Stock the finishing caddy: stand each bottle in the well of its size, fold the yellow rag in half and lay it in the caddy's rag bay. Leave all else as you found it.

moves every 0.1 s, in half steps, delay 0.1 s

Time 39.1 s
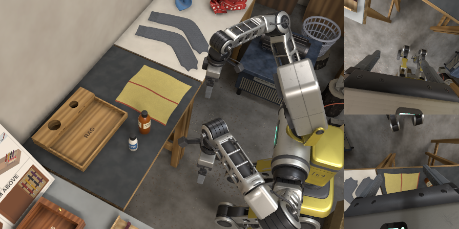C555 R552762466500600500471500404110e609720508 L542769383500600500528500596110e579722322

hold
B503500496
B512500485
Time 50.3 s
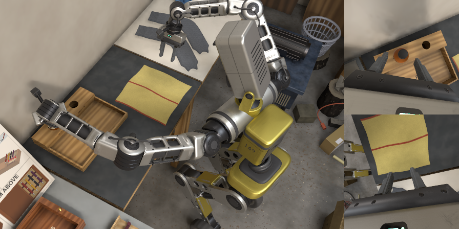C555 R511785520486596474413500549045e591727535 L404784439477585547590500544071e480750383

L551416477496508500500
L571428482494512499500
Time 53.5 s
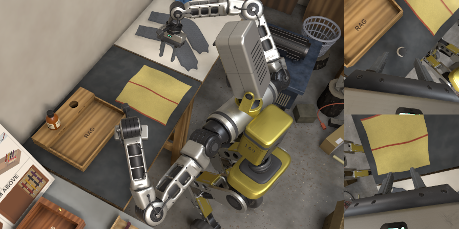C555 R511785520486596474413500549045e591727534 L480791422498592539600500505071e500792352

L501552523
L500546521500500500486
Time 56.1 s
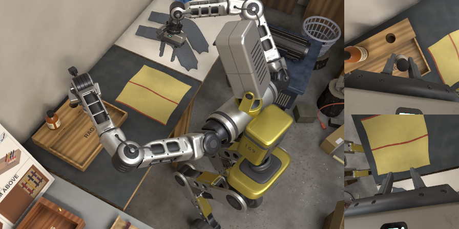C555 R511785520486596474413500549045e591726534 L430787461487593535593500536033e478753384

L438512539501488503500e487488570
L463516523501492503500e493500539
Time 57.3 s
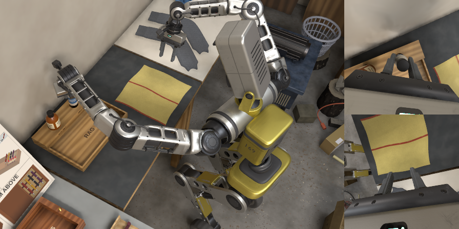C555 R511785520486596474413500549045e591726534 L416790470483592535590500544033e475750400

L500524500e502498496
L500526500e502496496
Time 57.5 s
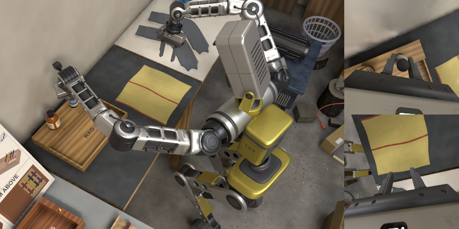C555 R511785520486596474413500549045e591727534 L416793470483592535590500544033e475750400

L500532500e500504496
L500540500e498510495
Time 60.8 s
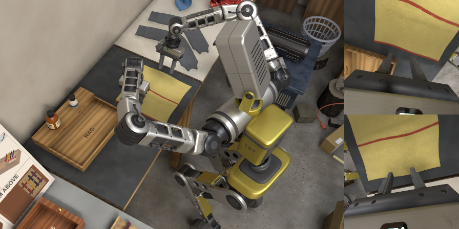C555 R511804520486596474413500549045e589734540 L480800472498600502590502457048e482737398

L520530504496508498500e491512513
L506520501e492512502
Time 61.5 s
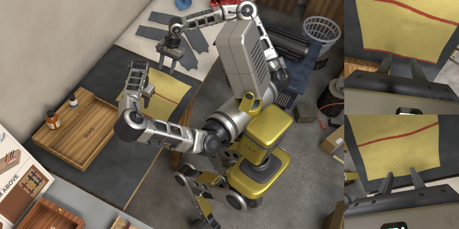C555 R511805520486596474413500549045e589734540 L485805472500600500587500451048e481738402

R508528498500504500500 L503528499500504500500
R510540499500504500500 L503540499
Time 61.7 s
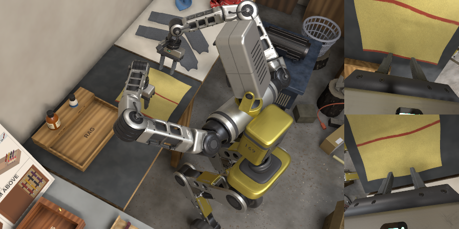C555 R512808520485596475413500550045e589734540 L485808472500600500587500450048e480739402

R509544500 L503542499
R504532500 L500532500
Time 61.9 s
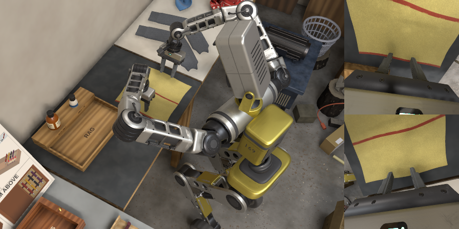C555 R513811520485596475414500551045e589735541 L485812472500600500586500449048e480740402

R500518500 L500518500
hold
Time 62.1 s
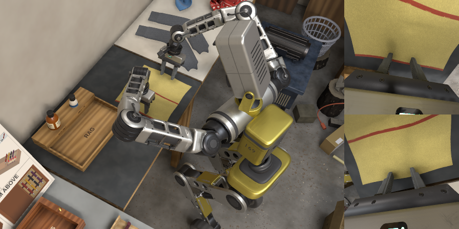C555 R513814520485596475414500551045e589736542 L485815472500600500586500449048e479741403

R500506500500500500490 L500506500500500500490
L500504500501500498490
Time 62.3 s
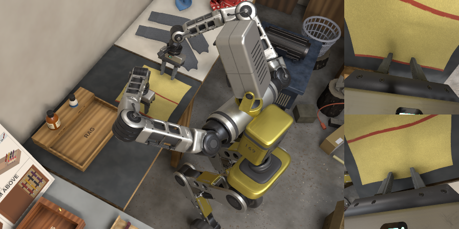C555 R513814520485596475414500551036e589737542 L485815472500600500586500449039e479741403

R499506502500502500490 L500504500500502500490
R499506502500500500490 L500504500500500500490
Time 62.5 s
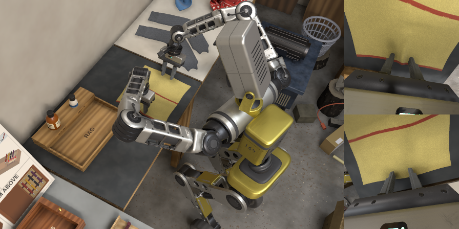C555 R513814520485596475414500551027e589737542 L485815472500600500586500449030e479741403

R499506502500500500490 L500504500500500500490
R499506502500500500490 L500504500500500500490
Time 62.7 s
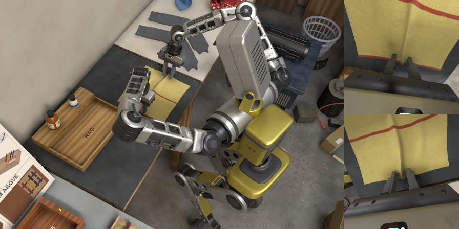C555 R513814520485595474414500551017e589737542 L485815472500600500586500449021e479741403

R499506502500500500491 L498504499500500500490
R499506502500500500491 L498504499500500500490
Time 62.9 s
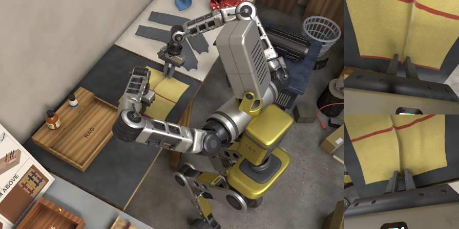C555 R513814520485595474414500551017e589737542 L485815472500600500586500449011e479741403

R499506502500500500492 L498504499500500500495
R500506500501500498495 L498504499500500500495
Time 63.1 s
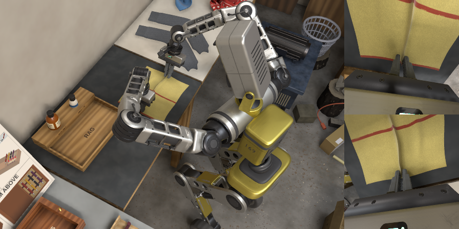C555 R513814520484595474414500551007e589737542 L485815472500600500586500449003e479741403

R500504500
R500496500 L497496501
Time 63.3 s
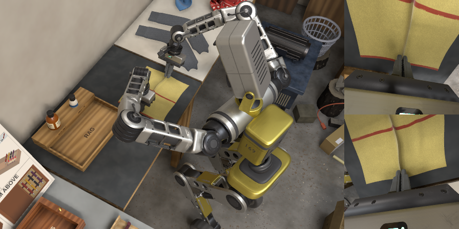C555 R513814520485596475414500551002e589737542 L485815472500600500586500449003e479741403

R500486500 L497484501
R500468500 L500468500
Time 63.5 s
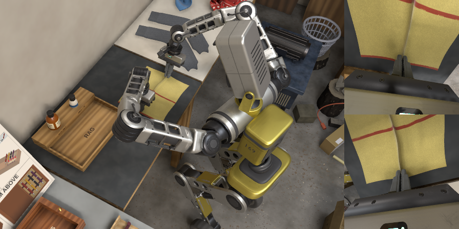C555 R513813520485596475414500551002e589736542 L485814472500600500586500449003e479741403

R500458500e509480491 L500458500
R500462500e507482490 L500464500
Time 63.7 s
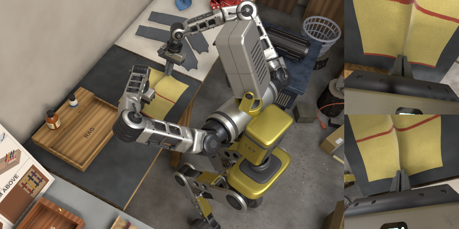C555 R513808520485596475414500551002e590734541 L485809472500600500586500449003e480739402

R500474500 L500474500
L500488500
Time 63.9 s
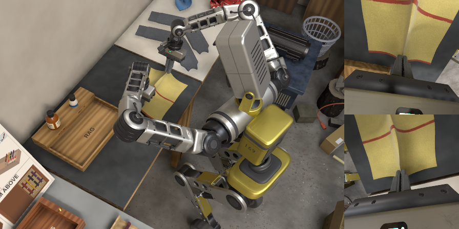C555 R513805520485596475414500551002e591733540 L485806472500600500586501449003e481738401

L500496500
hold
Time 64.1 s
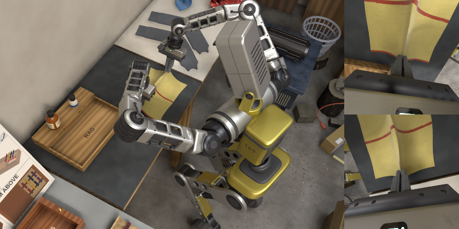C555 R513805520485596475414500551002e591733540 L485805472500600500586500449003e481738401

R500500500
R500498500 L500498500
R500488500 L500488500
R500472500 L500472500
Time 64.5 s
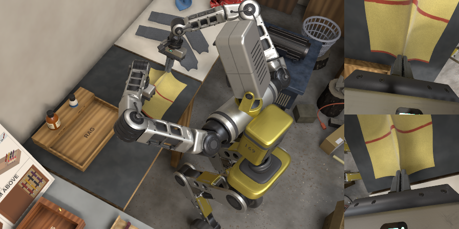C555 R513805520485596475414500551002e591733540 L485805472500600500586500449003e481738401

R500448500 L500450500
R500430500 L500430500
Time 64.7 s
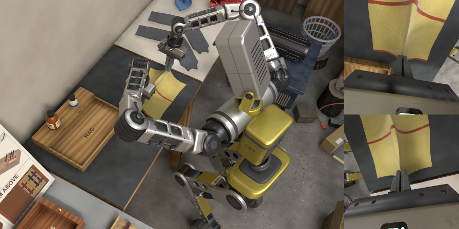C555 R513801520485596475414500551002e592731539 L485801472500600500586500449003e482736400

R500420500e509474482 L500420500
R500418500e509474480 L500418500
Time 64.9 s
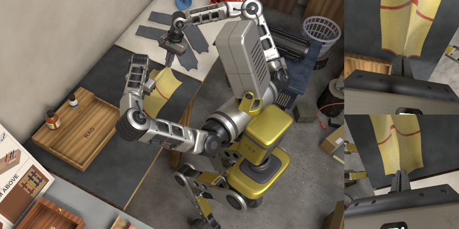C555 R513794520485596475414500551002e592730539 L485795472500600500586501449003e483735400

R500418500e506478480 L500418500
R500424500e502482483 L500424500498500499500
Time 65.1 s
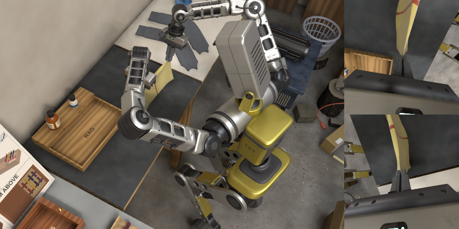C555 R513783520485596475414500551002e594726535 L485783472500600500586501449003e486731400

R500442500e500488487 L500442500
R498464499e499492490 L500464500
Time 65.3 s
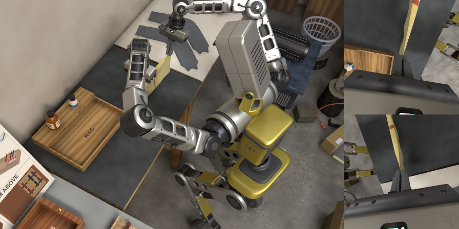C555 R513775520485596475414500551002e594724534 L485775472500600500586500449003e487729401

R500484500 L500484500
hold
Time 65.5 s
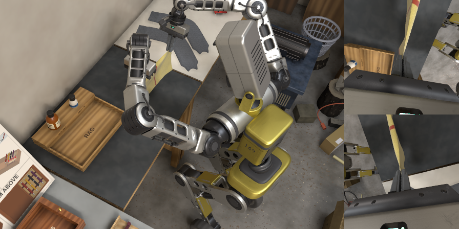C555 R513772520485596475414500551002e593724533 L485773472500600500586500449003e488728401

R499500502
hold
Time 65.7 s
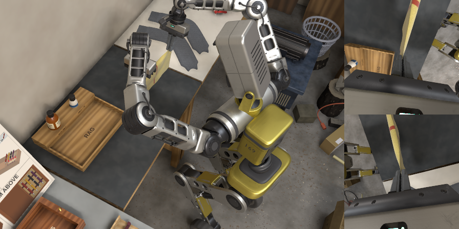C555 R513771520485596475414500551002e593724533 L485772472500600500586500449003e488728401

hold
B500500504
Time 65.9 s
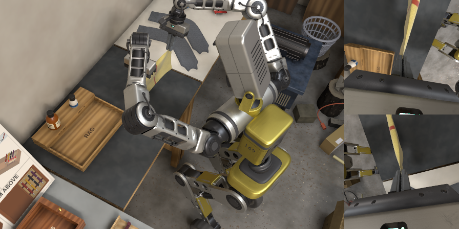C555 R513771520485596475414500551002e593724533 L485772472500600500586500449003e488728401

B500500516
B500500531
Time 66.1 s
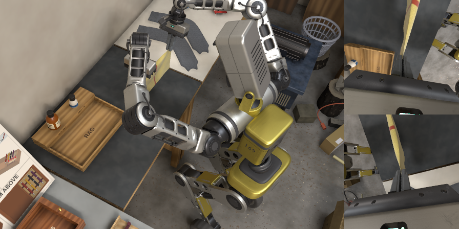C555 R513771520485596474414500550002e593724533 L485772472500600500586500449003e488728401

R499500497 B500500546
R499500497 L499500497 B500500558
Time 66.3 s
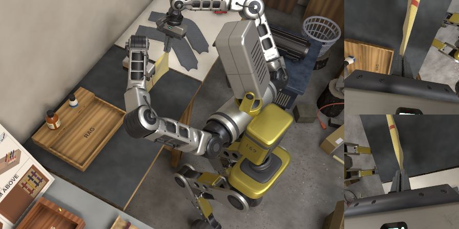C555 R509772516486596474412500547002e589724533 L484772467500600500588500453003e490728396

B500500565
B500500567
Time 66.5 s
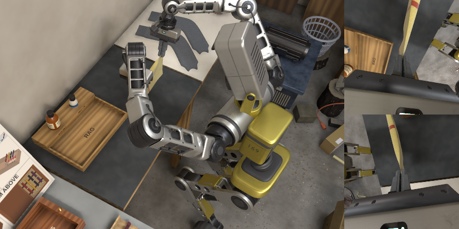C555 R501772506490596473407500536002e576724532 L481772454500600500593500464003e497728382

R500500500 B500500565
B500500559
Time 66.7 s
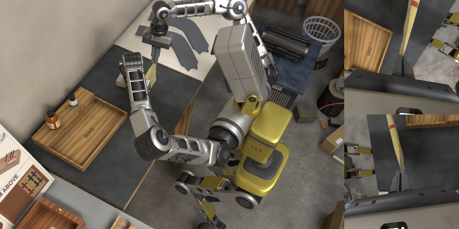C555 R495772496492596472404500527002e567724529 L480772443500600500596500473003e503728373

B500500549
B500500535
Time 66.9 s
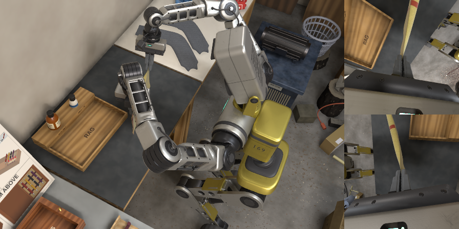C555 R490772487495596471402500518002e560724527 L481772433500600500598500482003e509728366

B500500519
R501500503 L499500502
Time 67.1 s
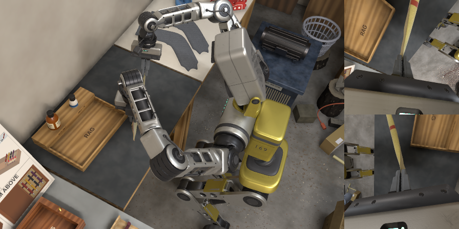C555 R489772483496596471401500514002e558724526 L481772428500600500599500486003e511728364

hold
L501500503
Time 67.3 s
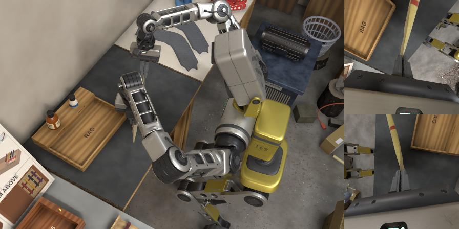C555 R488772482496596471401500513002e557724526 L481772427500600500599500487003e511728363

hold
hold
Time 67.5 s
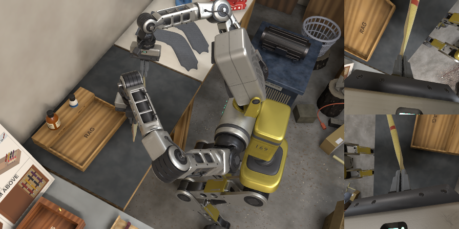C555 R488772482496596471401500513002e557724526 L481772428500600500599500487003e511728363

hold
hold
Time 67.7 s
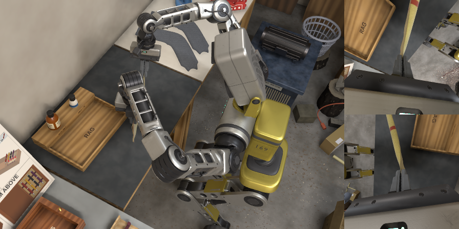C555 R488772482496596471401500513002e557724526 L481772428500600500599500487003e511728363

hold
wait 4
R488500498500502504500 L480500498500502504500
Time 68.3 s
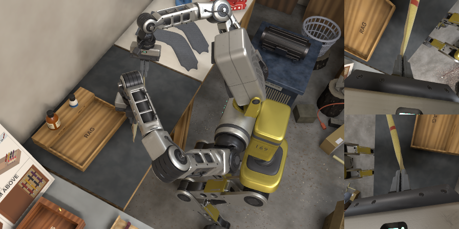C555 R488772482496596471401500513002e557724526 L481772428500600500599500487003e511728363

R471502496501506510500 L458502498501506510500
R447504492503512515500 L429504496503512515500
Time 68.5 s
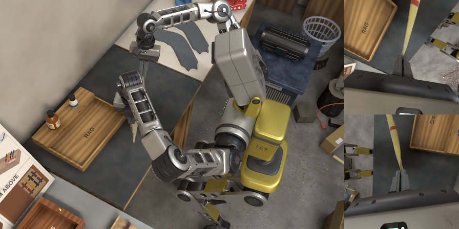C555 R485772482492595471401497515002e556724525 L477772427497600500599503485003e511728364

R431504488504514522500 L405502492504514522500
R423504486506516526500 L391504491505516525500
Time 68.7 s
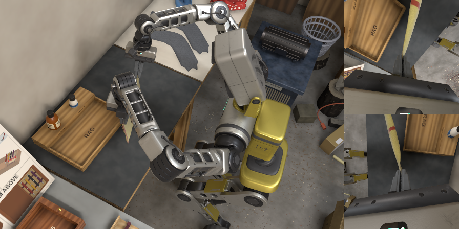C555 R480772481486595473402491519002e555724524 L470772427491600502598509481003e510729364

R422502485506516526500 L390504493506516526500
R420502484506518526500 L389504495508516527500
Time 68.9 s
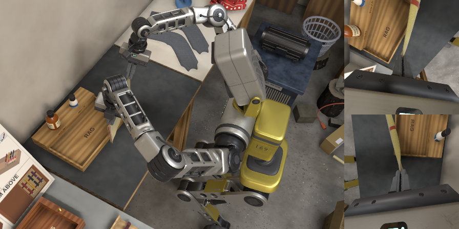C555 R472772479475594476405481525002e553725520 L457773426482598504595518475003e508730365

R417504485506518526500e476506451 L387502494508518527500
R419504486509516525500e475510446 L389502495509518525500
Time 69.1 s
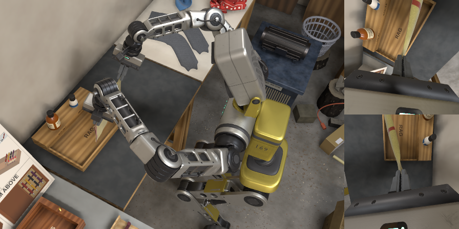C555 R463773478465592481409472530002e550726516 L445773426473596509591528470003e506732366

R420502484511516526500e468522449 L389504495509516525500
R418502483511518526500e464536453 L388504497511516526500
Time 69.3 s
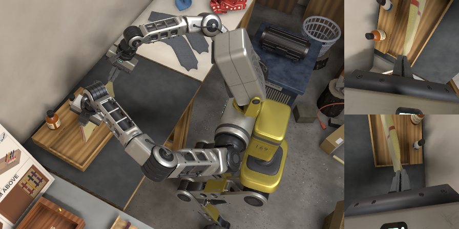C555 R452773476454588488415460535002e545729507 L430774425464592515585539464003e502736368

R421506482510518524500e459546453 L392504498511516526500
R429516484509514521500e462552457 L403514498511514522500
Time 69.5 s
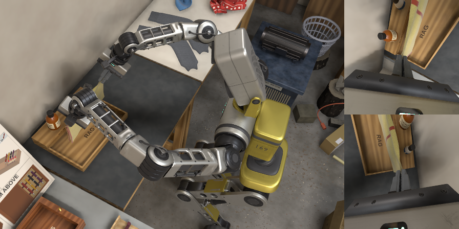C555 R443774474446584495422452539002e540734502 L418774425457588522578548461003e499740371

R442528489508512518500e468550467 L423528499508512518500
R467542494e477536488 L456540501504508509500
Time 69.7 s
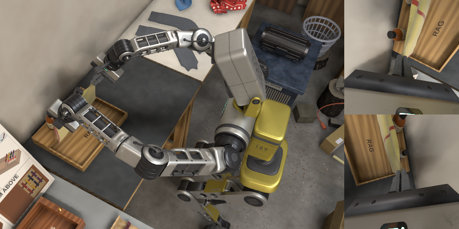C555 R438776473441581499426447540002e538737500 L411776424454585525575553460003e497742372

R494548494500502500500e490518506 L489546499500502500500
R517542489497500494500e499502515 L516542491497500494500
